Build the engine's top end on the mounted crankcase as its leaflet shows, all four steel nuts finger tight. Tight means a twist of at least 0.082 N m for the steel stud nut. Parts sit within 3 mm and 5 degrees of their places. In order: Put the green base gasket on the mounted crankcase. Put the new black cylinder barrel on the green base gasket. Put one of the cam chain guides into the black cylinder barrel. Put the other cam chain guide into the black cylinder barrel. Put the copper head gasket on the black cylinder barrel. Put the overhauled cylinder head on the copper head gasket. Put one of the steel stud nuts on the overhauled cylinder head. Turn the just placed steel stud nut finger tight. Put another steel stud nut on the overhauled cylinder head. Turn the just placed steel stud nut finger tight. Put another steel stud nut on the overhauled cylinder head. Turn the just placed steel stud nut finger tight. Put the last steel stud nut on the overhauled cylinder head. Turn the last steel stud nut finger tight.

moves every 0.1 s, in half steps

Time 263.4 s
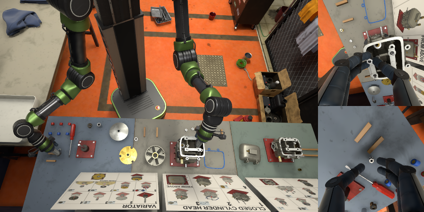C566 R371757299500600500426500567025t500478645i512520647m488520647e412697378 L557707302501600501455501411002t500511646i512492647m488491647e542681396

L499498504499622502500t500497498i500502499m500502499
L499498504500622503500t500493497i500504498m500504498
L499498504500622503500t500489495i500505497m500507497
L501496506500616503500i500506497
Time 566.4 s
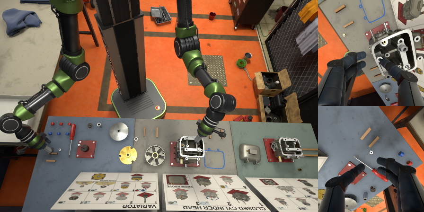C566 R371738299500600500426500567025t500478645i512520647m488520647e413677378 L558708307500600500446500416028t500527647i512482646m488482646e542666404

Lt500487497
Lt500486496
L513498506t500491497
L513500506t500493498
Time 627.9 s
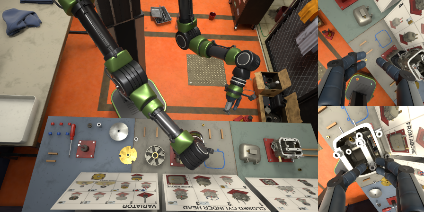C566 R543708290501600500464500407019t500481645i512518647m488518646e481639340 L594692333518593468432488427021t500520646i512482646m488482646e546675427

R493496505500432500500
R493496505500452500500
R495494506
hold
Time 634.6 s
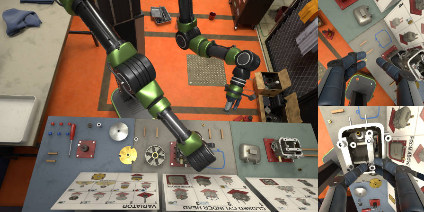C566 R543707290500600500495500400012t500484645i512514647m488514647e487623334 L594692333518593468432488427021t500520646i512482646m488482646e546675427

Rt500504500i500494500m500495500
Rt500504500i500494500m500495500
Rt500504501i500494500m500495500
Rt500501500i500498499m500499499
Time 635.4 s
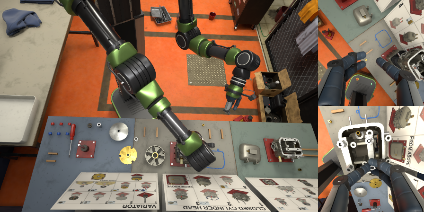C566 R543707290500600500495500400000t500492644i512503646m488506646e487623335 L594692333518593468432488427021t500520646i512482646m488482646e546675427

R495496506500502500500t500502499i500499499m500498499
R496496505500522500500t500503499i500499499m500498499
R497496503500548500500t500504499
R497496503500566497500t500505498i500498499m500497498
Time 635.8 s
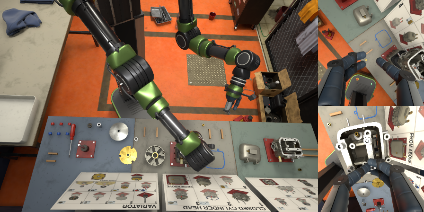C566 R543707290500600500484500401000t500492645i512502645m488505646e485631337 L594692333518593468432488427021t500520646i512482646m488482646e546675427

R497496503500580497500t500507497i500497499m500496498
R499498502500600500500m500495498
R500498500500620500500
R498498499500634500500
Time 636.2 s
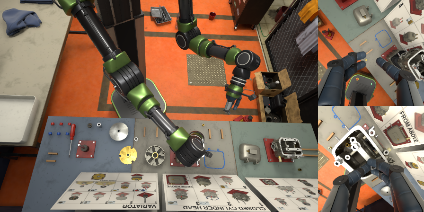C566 R544707291499600499434499425000t500491645i512501645m488506646e476647344 L594692333518593468432488427021t500520646i512482646m488482646e547675427

R497498497500640497500
R497498497500640497500
R497498497500640497500
R496498499500640497500
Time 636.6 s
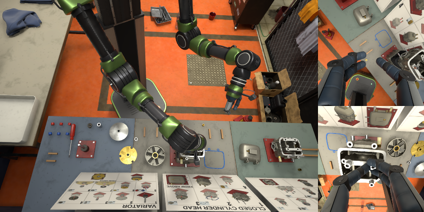C566 R544707290499600500400499498000t500491645i512500645m488505646e470659354 L594692333518593468432488427021t500520646i512482646m488482646e547675427

R496498499498626499500
R496498499497586497500
hold
hold
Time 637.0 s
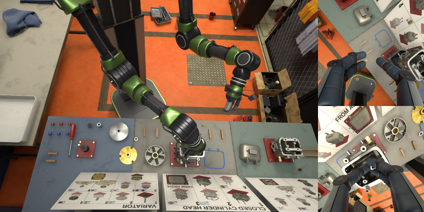C566 R544707289500600500415500552000t500491645i512500645m488505646e468663360 L594692333518593468432488427021t500520646i512482646m488482646e546675427

hold
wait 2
Rt500505498i500501500m500497499
Rt500498499i500509501m500505499
Rt500491500i500516502m500511500
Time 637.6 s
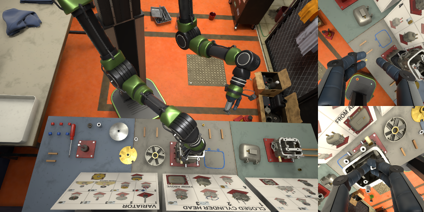C566 R544707289500600499416500554000t500491645i512500644m488506646e468663360 L594692333518593468432488427021t500520646i512482646m488482646e546675427

Rt500490501i500518503m500512501
R495496503i500520503m500512501
Ri500518503m500510501
Ri500506500m500503500
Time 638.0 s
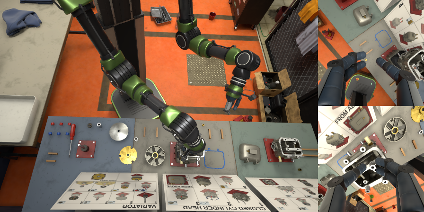C566 R544707289500600499416500554019t500481646i512517646m488518646e468663360 L594692333518593468432488427021t500520646i512482646m488482646e546675427

Ri500499500m500499500
hold
Ri500497500
R497500503500468500500
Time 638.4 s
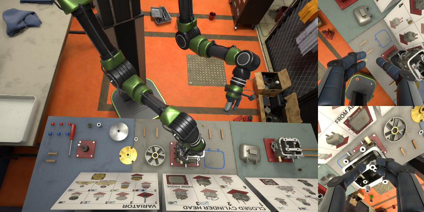C566 R544707289500600499416500554020t500481646i512519647m488518646e468663360 L594692333518593468432488427021t500520646i512482646m488482646e547675427

R498498506500422500500
R498498506500384500500
R499498504501368498500
R499498504501362498500
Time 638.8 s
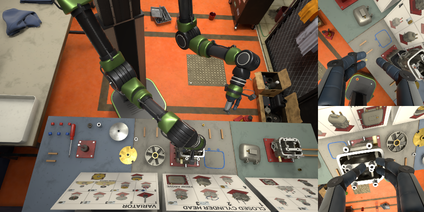C566 R544707290499600499400499500020t500481646i512518647m488518646e469660355 L594692333518593468432488427021t500520646i512482646m488482646e547675427

R498498506501360498500
R498496506501360498500
R495496506501362498500
R495494506501378498500
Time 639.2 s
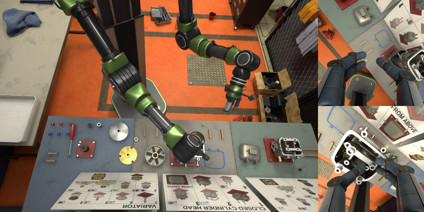C566 R544708290500600498433499426020t500481646i512518647m488518646e476648345 L594692333518593468432488427021t500520646i512482646m488482646e547675427

R495496506503402500500
R496496505503422500500
R495496503502430501500
R493496505500446500500
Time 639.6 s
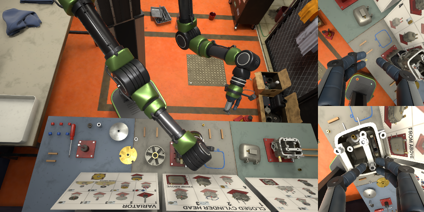C566 R543708290501600500480500402020t500481646i512518647m488518646e484633337 L594692333518593468432488427021t500520646i512482646m488482646e546675427

R493494505500466500500
hold
R493494505
hold
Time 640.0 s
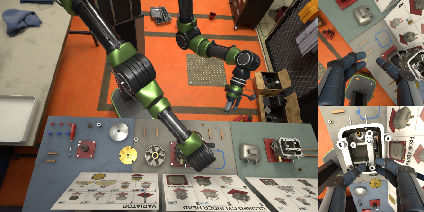C566 R543707290501600500495500400020t500481646i512518647m488518646e487623334 L594692333518593468432488427021t500520646i512482646m488482646e546675427

hold
Rt500505500i500496500m500496500
Ri500495500m500495500
R495496506t500506500i500495500
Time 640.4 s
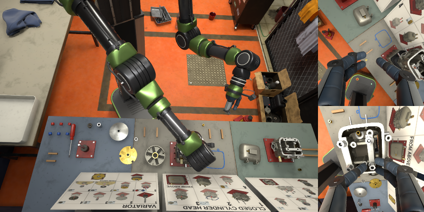C566 R543707290501600500495500400014t500484646i512515647m488515647e487624335 L594692333518593468432488427021t500520646i512482646m488482646e546675427

Rt500506500i500495500m500495500
Rt500506500i500495500m500495500
Rt500506500i500495500m500495500
Rt500500499i500495500m500499500
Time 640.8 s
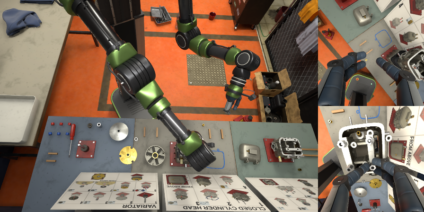C566 R543707291501600500495500400004t500490646i512510647m488511647e487625335 L594692333518593468432488427021t500520646i512482646m488482646e546675427

Ri500494500
Rt500503499i500499499m500498499
Rt500508498i500498498m500496498
R495498503500504500500t500511497i500497498m500493498
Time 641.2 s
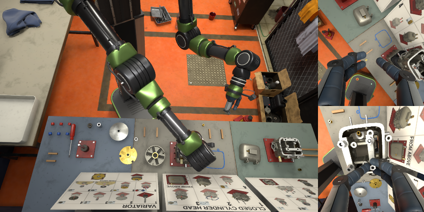C566 R543707290501600500495500400001t500490645i512506646m488510646e487625335 L594692333518593468432488427021t500520646i512482646m488482646e546675427

R495498503500520500500t500509496i500496498m500493498
R496496502500540500500m500495498
R496496502500552500500t500507497
R496496502500558500500
